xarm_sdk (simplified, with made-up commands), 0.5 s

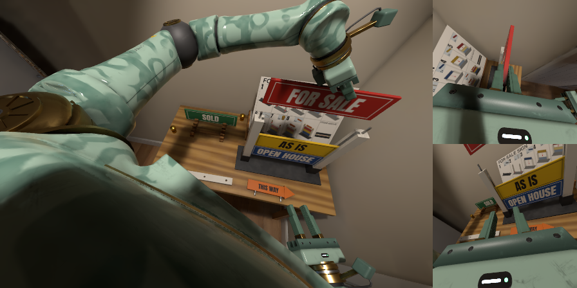R 292 -107 264, 74 65 -18, 61 -76 -23, 36. L 564 -40 467, 34 -67 -66, -90 -43 -2, 8. Base. Head 38 58. Camera 101 42 718, 42 33 -85, 62 -79 0
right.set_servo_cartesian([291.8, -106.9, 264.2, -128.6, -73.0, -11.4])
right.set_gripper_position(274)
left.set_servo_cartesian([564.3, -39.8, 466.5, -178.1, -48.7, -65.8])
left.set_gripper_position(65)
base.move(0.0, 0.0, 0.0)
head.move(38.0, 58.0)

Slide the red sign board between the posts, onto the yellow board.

right.set_servo_cartesian([291.7, -106.4, 264.2, -128.7, -73.0, -11.3])
left.set_servo_cartesian([567.7, -56.7, 436.9, -178.0, -49.0, -65.8])
left.set_gripper_position(0)
